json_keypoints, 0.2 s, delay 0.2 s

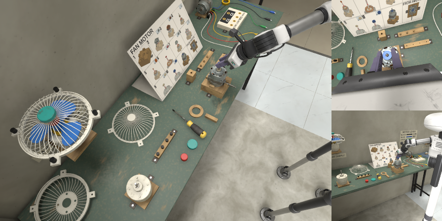R 749 -62 177, 62 0 -79, 0 -100 0, 25. Base. Camera 563 596 913, 31 -39 -87, -84 -53 -6
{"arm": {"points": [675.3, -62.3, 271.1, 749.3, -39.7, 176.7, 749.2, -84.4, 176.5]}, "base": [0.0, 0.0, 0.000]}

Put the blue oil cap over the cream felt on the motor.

{"arm": {"points": [674.9, -62.0, 265.8, 748.9, -51.9, 171.3, 748.8, -71.9, 171.2]}, "base": [0.0, 0.2, 0.000]}
